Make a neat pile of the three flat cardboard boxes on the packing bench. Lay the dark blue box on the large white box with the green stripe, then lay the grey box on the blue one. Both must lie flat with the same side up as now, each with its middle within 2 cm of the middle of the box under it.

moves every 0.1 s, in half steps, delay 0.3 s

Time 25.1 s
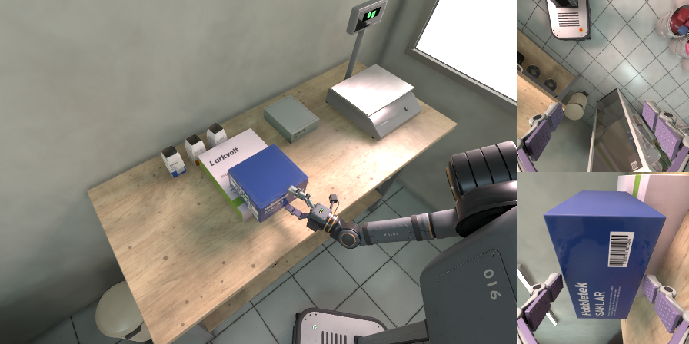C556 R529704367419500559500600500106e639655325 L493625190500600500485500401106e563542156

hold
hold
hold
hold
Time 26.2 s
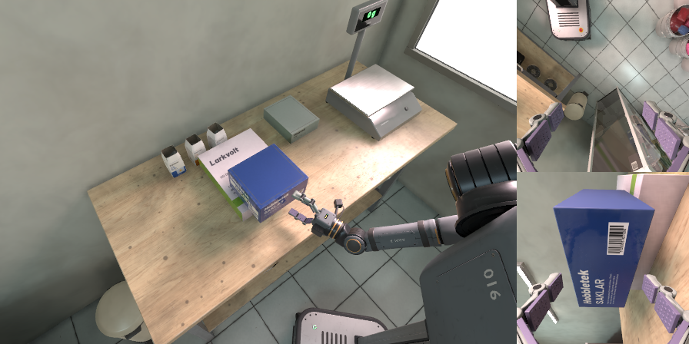C556 R532705364419500558500600500106e641654322 L493625190500600500485500401106e563542157

hold
R496482495500506500500
R488466490500512500500
R478446483500520500500
R474436482500524500500
R472442489500522500500
R474458499500516500500
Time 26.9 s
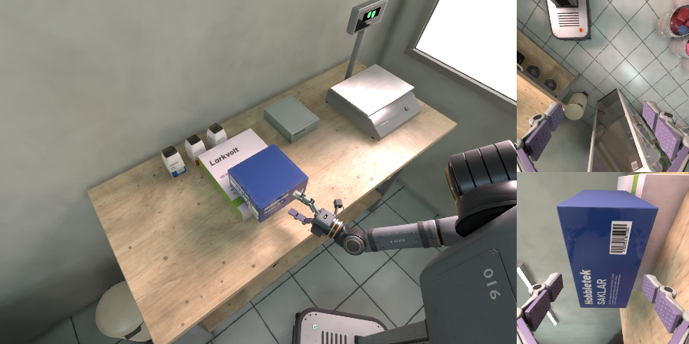C556 R531703364420500560500600500106e641654320 L493625191500600500485500401106e563542157

R478476515
R478488526
R476496539
R469498548
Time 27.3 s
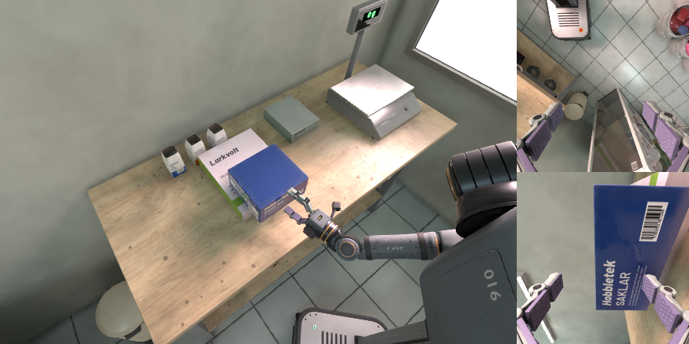C556 R526694361428500570501600500106e638656312 L493625190500600500485500401106e563542157

R465498554
R460498558
R461498560
R461498560
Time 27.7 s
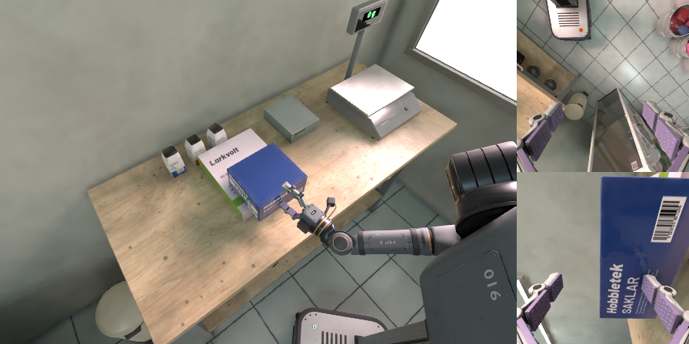C556 R522693366429501570500600500106e635658316 L493625190500600500485500401106e563542156

R461498560
R462498557
R462498557
R462498557
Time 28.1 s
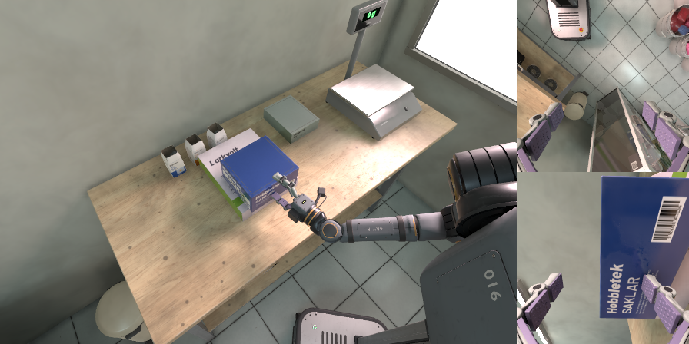C556 R516693375429501570500600500106e630660326 L493625190500600500485500401106e563542156

R465498554
R468498546
R480498531
hold
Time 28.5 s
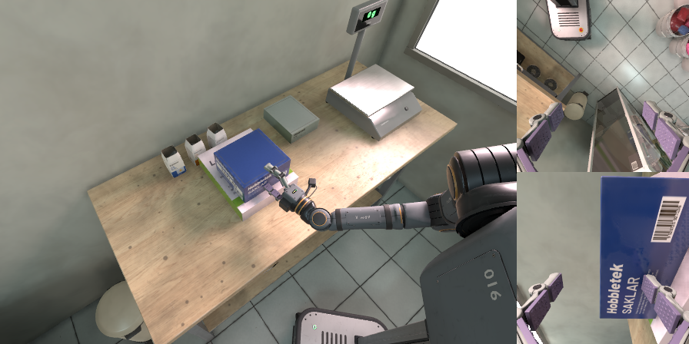C556 R509693384429501570500600500106e624661334 L493625190500600500485500401106e563542156

R498498507
hold
hold
hold
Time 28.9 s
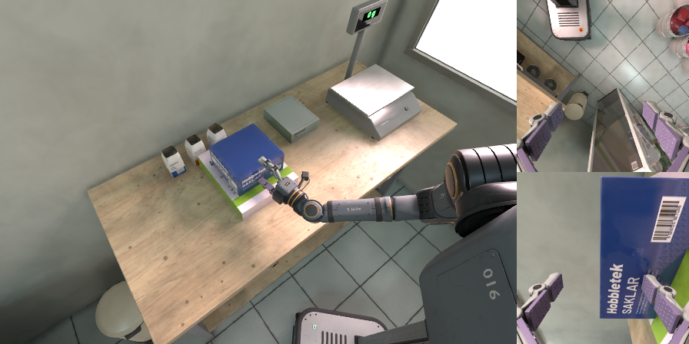C556 R505693389429501570500600499106e620661338 L493625190500600500485500401106e563542156

R512500487
R526498473502500499500
R548500475501502491500
R566496492503504480500
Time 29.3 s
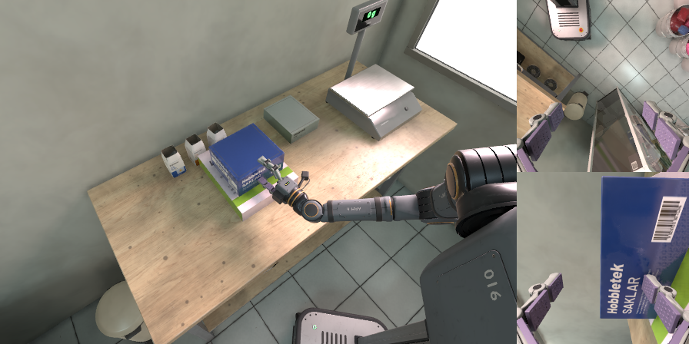C556 R505693389429501570501600499106e620661338 L493625190500600500485500401106e563542156

R583498533503506463500
R592502572505508447500
R589510605508510437500
R582516625513512433500
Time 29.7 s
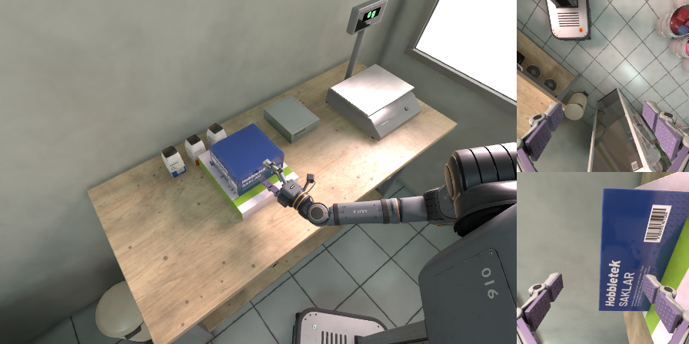C556 R511693387430504571505600500106e625659337 L493625191500600500485500401106e563542156

R569518638518512433500
R560518646523510436500
R548520651523506438500
R541524653523504438500
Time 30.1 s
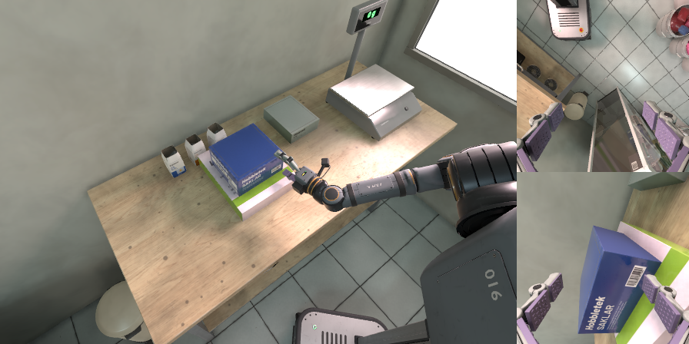C556 R525694400437521574535594503106e632644357 L494625190500600500485500401106e563543156

R535526654518500435500
R533530654515498432500
R530532653512494429500
R530532653510494430500
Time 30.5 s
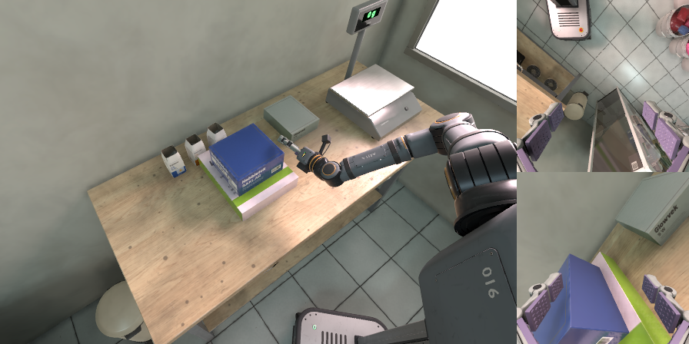C556 R532698423448532579565575512106e626630373 L493625191500600500485500401106e563542156

R532532653511492432500
R533530650509490434500
R531528638508490441500
R528524620504490449500
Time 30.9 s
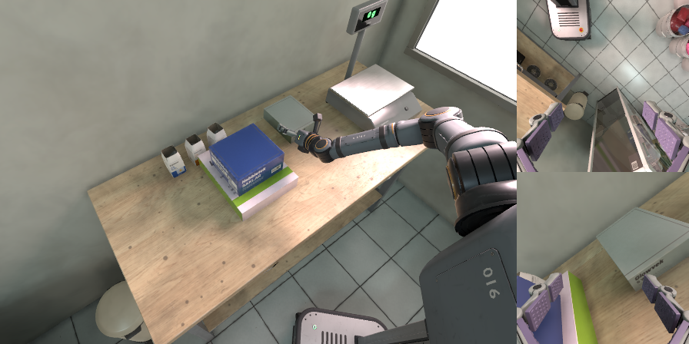C556 R537704448461543581587545519106e619630376 L493625191500600500485500401106e563542156

R521518590503492463500
R517512562501492474500
R510506533501496485500
hold
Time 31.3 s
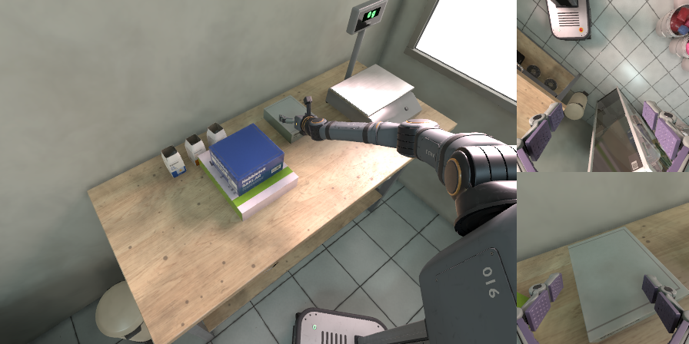C556 R541709471472550582596512525106e606639374 L493625191500600500485500401106e563543156

hold
hold
hold
hold
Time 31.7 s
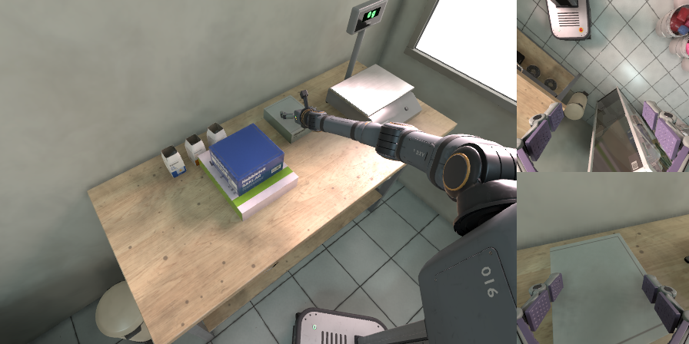C556 R543711480476553581596500529106e595640374 L493625191500600500485500401106e563543156

hold
hold
R502496495
hold
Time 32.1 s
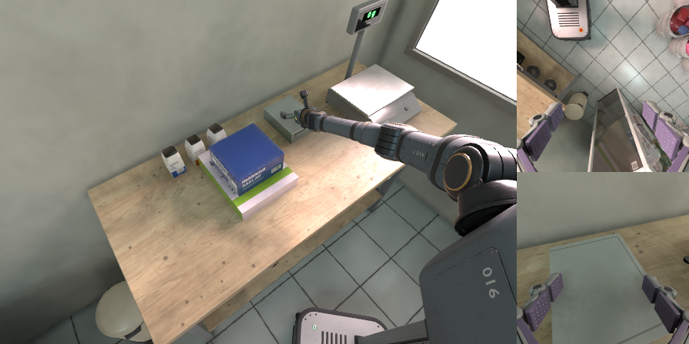C556 R543711480476553581596500528106e595640374 L493625191500600500485500401106e563543156

hold
hold
hold
R501502497500500500492
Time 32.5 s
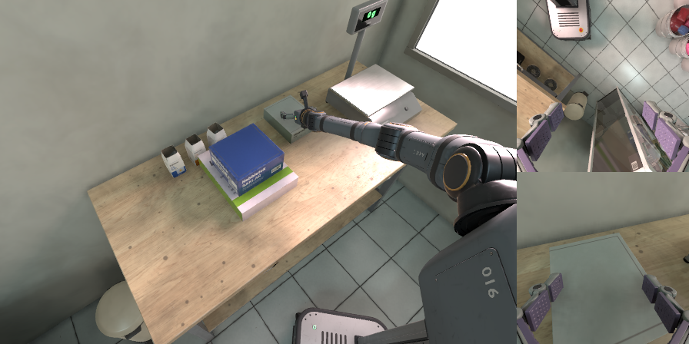C556 R543711479476553581596500528106e596640374 L493625191500600500485500401106e563542156

R501512497
R500522496
R500530496
R500532494
R500528496
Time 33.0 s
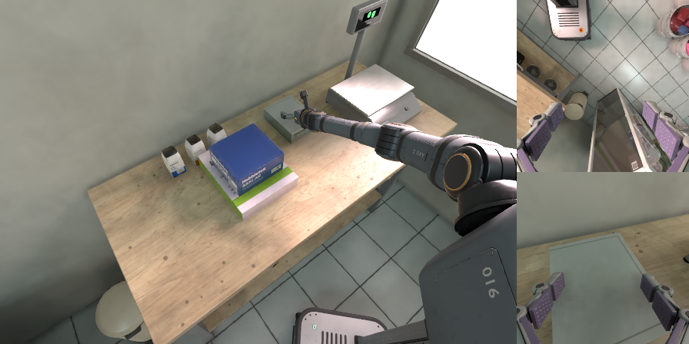C556 R543711479476553581596500528099e595640373 L493625191500600500485500401106e563542156

R500522496
R502520495
hold
hold
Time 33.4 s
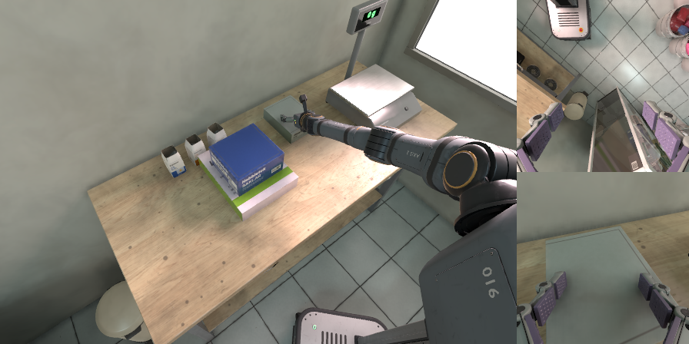C556 R543716479476553581596500529099e587641372 L493625191500600500485500401106e563542156

hold
hold
R505518492
R510516475
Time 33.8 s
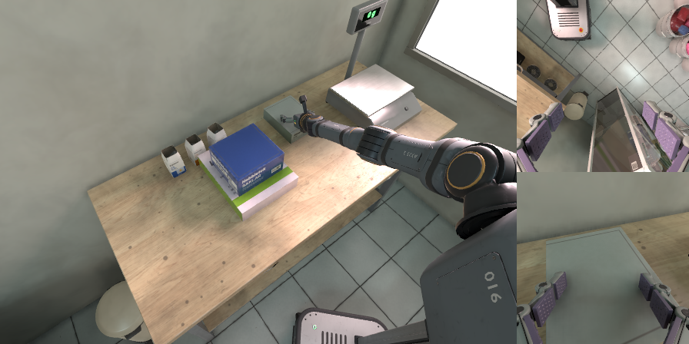C556 R543716479476552582596500529099e582641372 L493625190500600500485500401106e563543156

R516516451
R527518424
R536516409
R541516405
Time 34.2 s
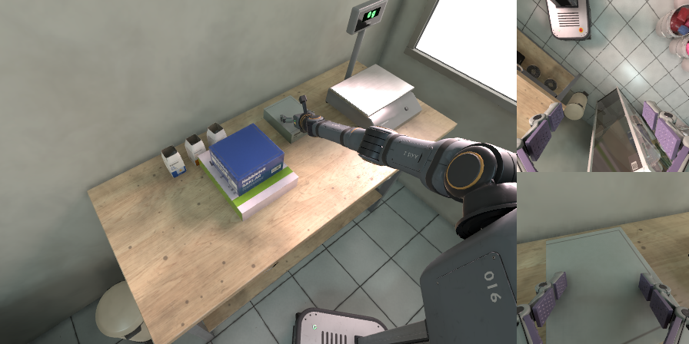C556 R543716479476552582596500528099e585642371 L493625190500600500485500401106e563543157

R541514405
R544514406
R546514406
R496502517500500500500
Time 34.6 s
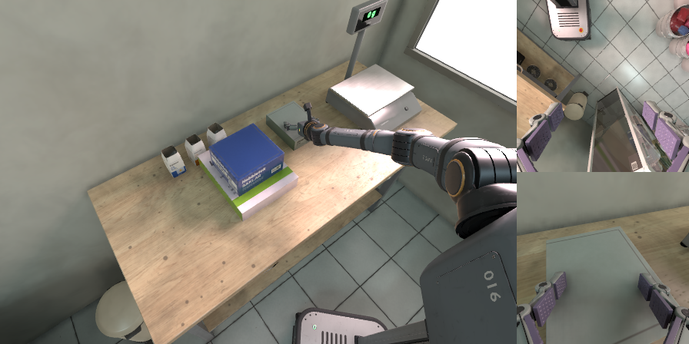C556 R547716467476552582596500528098e607642372 L494625190500600500485500401106e563543157

hold
hold
hold
hold
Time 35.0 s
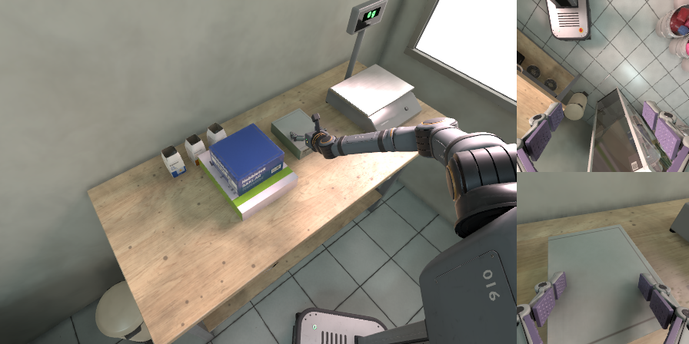C556 R552716454476552582596500528099e619636373 L493625190500600500485500401106e563542157

R505502496 L506498498
hold
R505506496
R506508493
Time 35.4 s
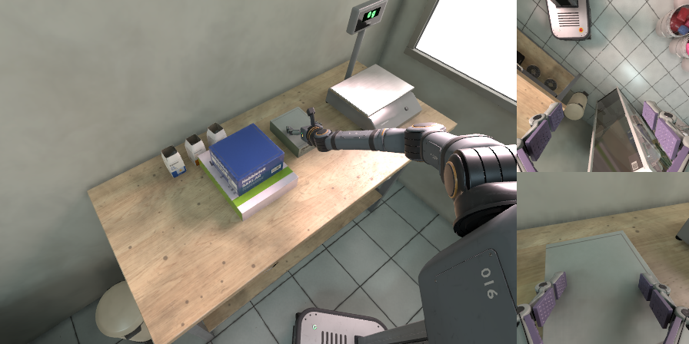C556 R549716462476551582596500528099e613639372 L493625191500600500485500401106e563542157

R502498499500500500500
hold
hold
hold
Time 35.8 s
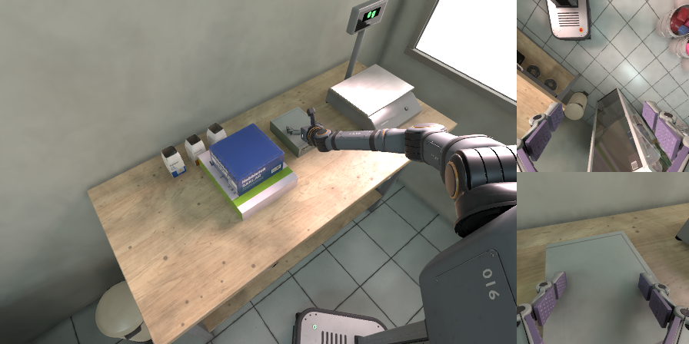C556 R549716462475551582596500529098e613639372 L493625190500600500485500401106e563543156

R502500499
hold
R502504499
R502510499
R502514499
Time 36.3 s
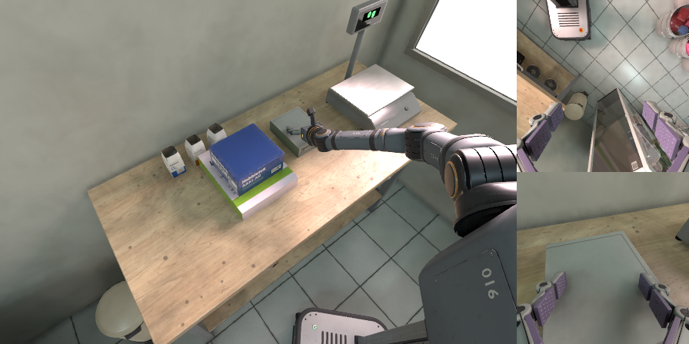C556 R549716462476551582596500529098e613639372 L493625191500600500485500401106e563543156

R502514499
hold
hold
R509514484
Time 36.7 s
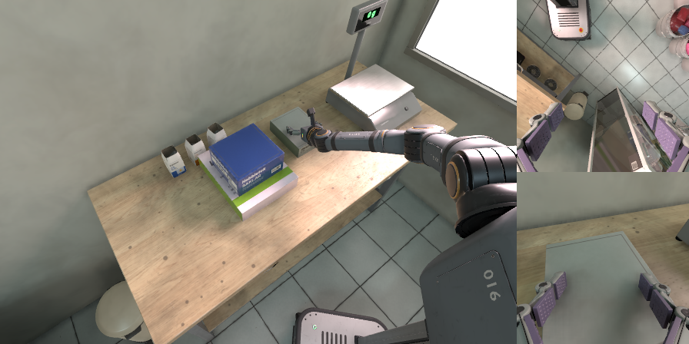C556 R549716462475551583596500529099e612640372 L494625190500600500485500401106e563543156

R516514464
R526514439
R537514422
R543514415496500500500
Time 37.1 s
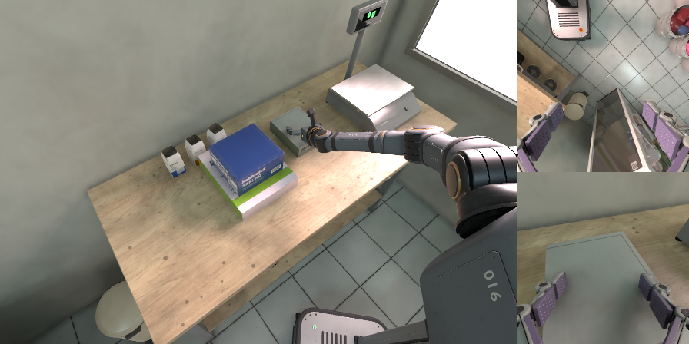C556 R549716462475550583596500529099e612640372 L493625190500600500485500401106e563543157

R544512413
R545512415
R545512415495500498500
R547512414
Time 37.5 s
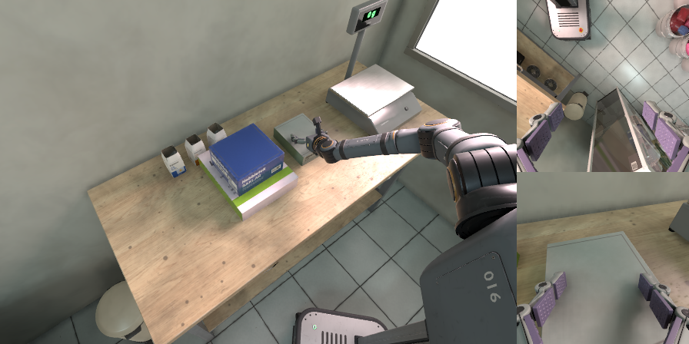C556 R553716449475550583596500529099e620636372 L493625190500600500485500401106e563543156

R548512411
R547512414495502498500
R548512411
R546512412
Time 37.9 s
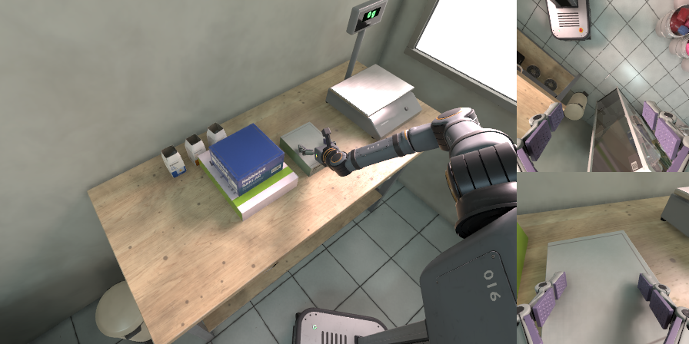C556 R560716435474551582596500529099e627629374 L493625190500600500485500401106e563543157

R544510413495500498500
R543510411
R541510412
R539512410495500498500
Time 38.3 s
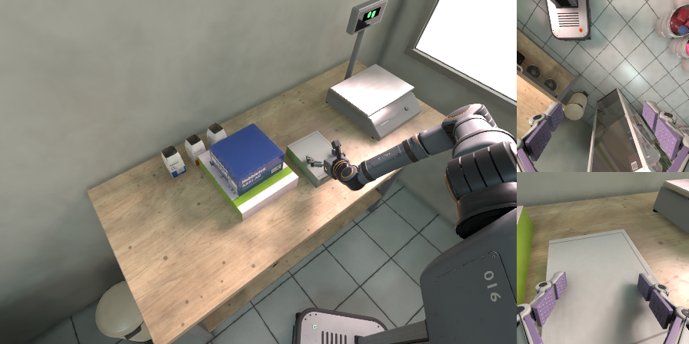C556 R566716421475551582596500529099e632625373 L493625190500600500485500401106e563543157

R536510409
R532510409
R527510407
R522510406495500498500
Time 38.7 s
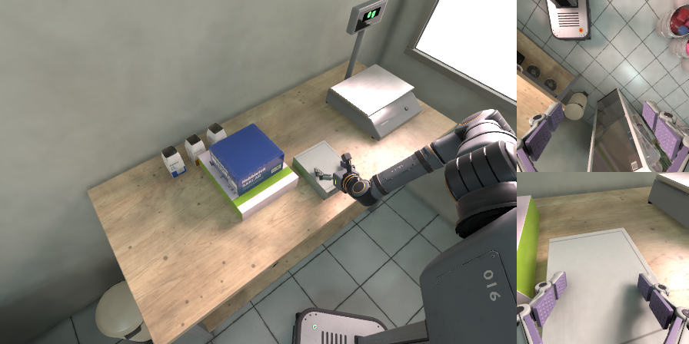C556 R572716407475552582596500530099e639625368 L493625190500600500485500401106e563543157

R516510406
R510510407
R505510406
R498510415496500500500
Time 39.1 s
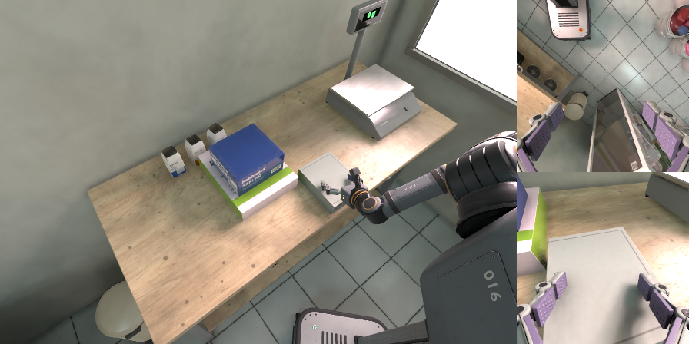C556 R576716392475552581596500530098e648630355 L494625190500600500485500401106e563543157

R497510429
R494510451
hold
hold
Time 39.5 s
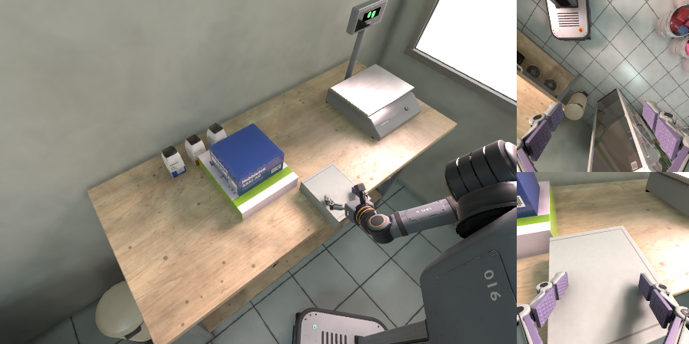C556 R576716377475553581595500530099e655636335 L494625190500600500485500401106e563542157

hold
hold
hold
R504510500
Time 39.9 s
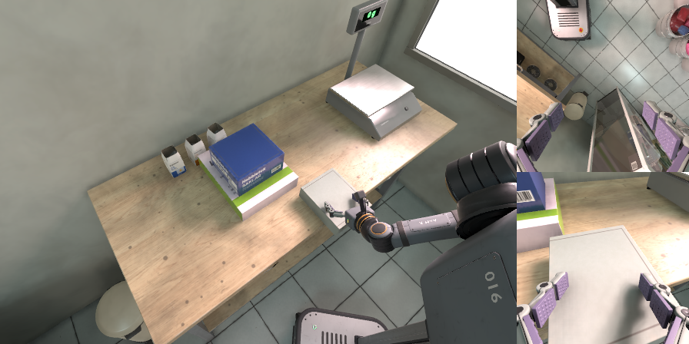C556 R576716372475553581596499530099e656639325 L494625190500600500485500401106e563543157

R512510493
R517510489
R517510489
hold
hold
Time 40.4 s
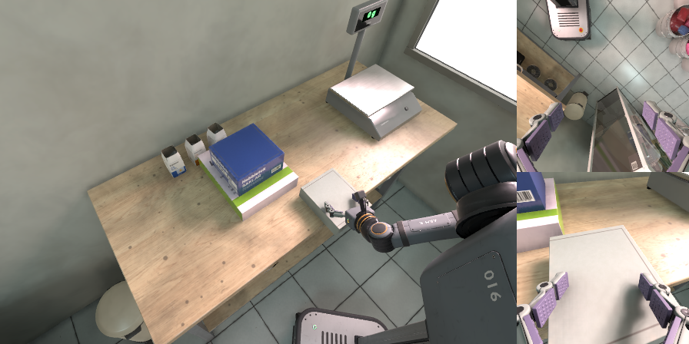C556 R576716372475553581595500530098e656639325 L493625190500600500485500401106e563543157

R511512496
hold
R501500502500500500507
R501492502499500496500
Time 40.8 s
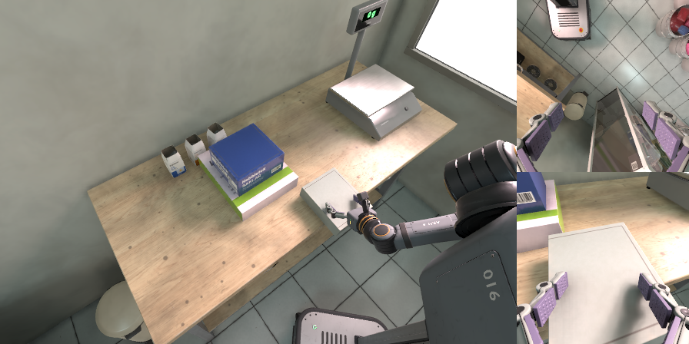C556 R577715371474553581596501530098e657638323 L493625190500600500485500401106e563543157

R498480501
R489468487505492496500
R477462468516482498500
R472472449529470493500
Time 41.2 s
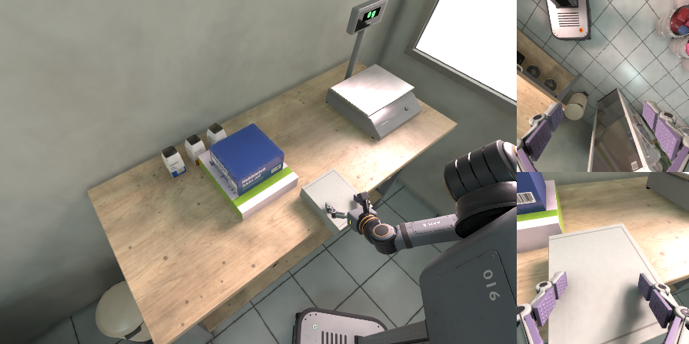C556 R577715371475553581596501529101e657638323 L493625190500600500485500401106e563543156

R475488433539460483500
R485506427544452475500
R491520426546448468500
R502530433544448464500
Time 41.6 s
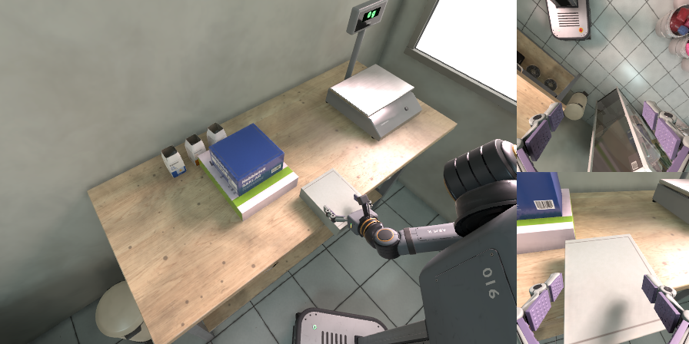C556 R573710366468546583592495539105e658637315 L493625191500600500485500401106e563543157

R510536441544448464500
R521538447545450461500
R528536451545452460500
R538534460548460456500
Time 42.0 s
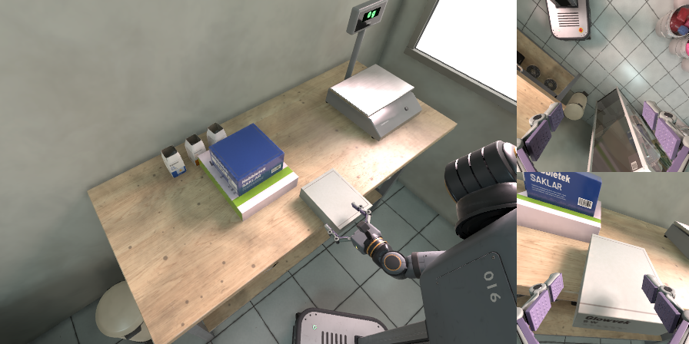C556 R572713355453533582576468557105e656637298 L493625190500600500485500401106e563542157

R545530472549468454500
R550526490553476452500
R551524504557484453500
R551520517560490456500
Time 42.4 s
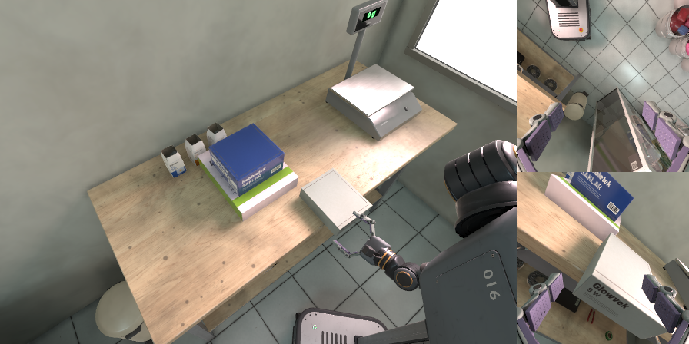C556 R576718347440525576550438560105e655637296 L493625190500600500485500401106e563543157

R550520524563494457500
R547516529564496459500
R546516532562496461500
R541512529554496467500
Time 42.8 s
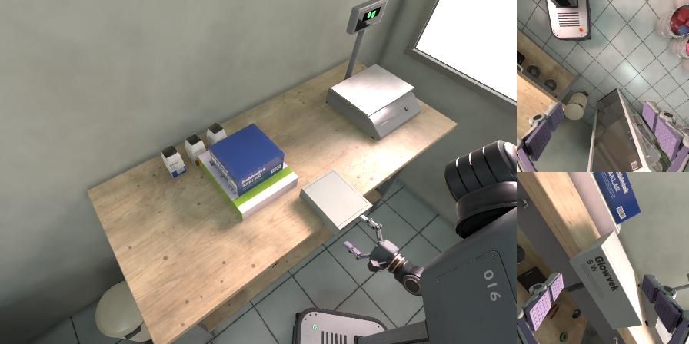C556 R584722347438516577526412540105e655639299 L493625190500600500485500401106e563543157

R533510524541496474500
R521506516526498484500
hold
hold
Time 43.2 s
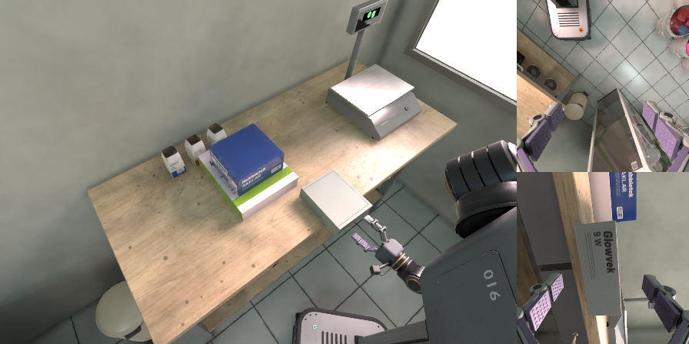C556 R591724352437503578505400508105e651645304 L493625190500600500485500401106e563543157

hold
hold
hold
hold
R501502502
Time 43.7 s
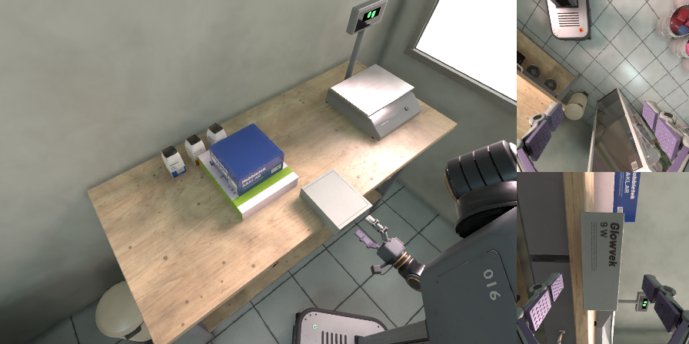C556 R593725353437500578500400500106e650647306 L493625190500600500485500401106e563543157

R501502504
hold
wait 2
R492502507500500500478
R483504513
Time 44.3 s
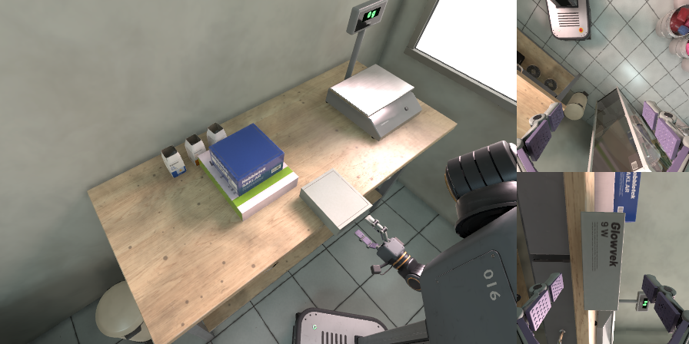C556 R593725353437500578500400500105e649647306 L493625190500600500485500401106e563543157

R474504523
R471504530500502500500
R469502537
R468502540
R468500540500500500500
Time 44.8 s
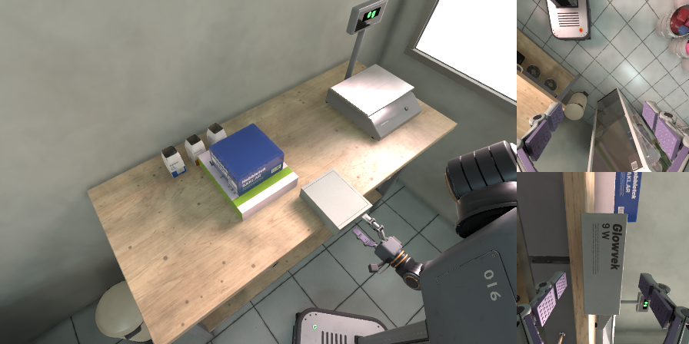C556 R591726355437500578500400500093e649648307 L494625190500600500485500401106e563543157

R473500536
R481498524
hold
R498498505
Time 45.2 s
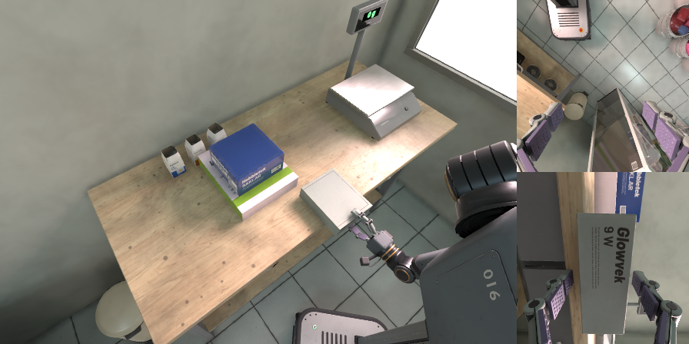C556 R586726361438500578500400500083e647650311 L493625190500600500485500401106e563543157

R501500502500500500460
R503500501500500500460
R503500501500500500460
hold
